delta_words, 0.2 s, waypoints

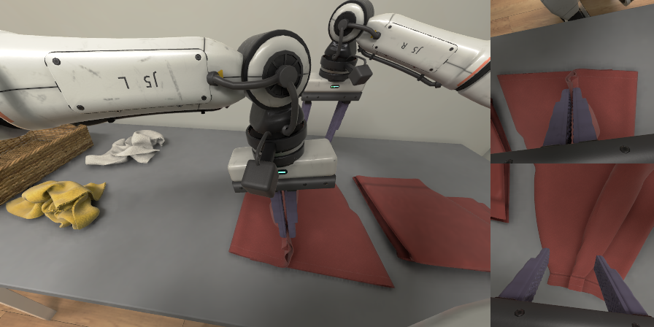R 198 244 447, 2 99 13, -100 2 5, 70. L 76 285 182, 21 98 -3, -97 21 13, 4. Base. Head -20 37. Camera 1182, 0 60 80, 100 0 0

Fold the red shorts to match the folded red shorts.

R right 3 near 1 tipaway 0 L left 1 tipaway 0 close 4 B500500496 E500500
